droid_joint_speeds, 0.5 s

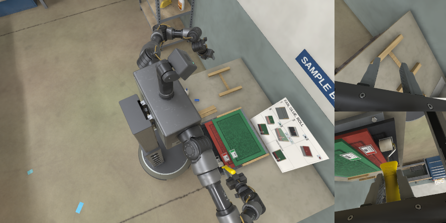R joints -37 80 -5 104 -40 36 12, 257 -412 896, 7 81 -59, -100 8 0, 26. L joints 47 53 -49 111 -69 -41 -21, 569 328 966, 56 -10 -82, 45 -80 41, 40. Torso joints 829. Base. Camera -105 -370 2161, 15 35 -92, 90 -44 -3

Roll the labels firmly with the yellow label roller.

[0.97, -0.22, -0.47, -0.11, -0.48, -0.13, 0.06, 1.00, 0.00, 0.00, 0.00, 0.00, 0.00, 0.00, 0.00, 0.64, 0.000, 0.000, 0.000, 0.000]
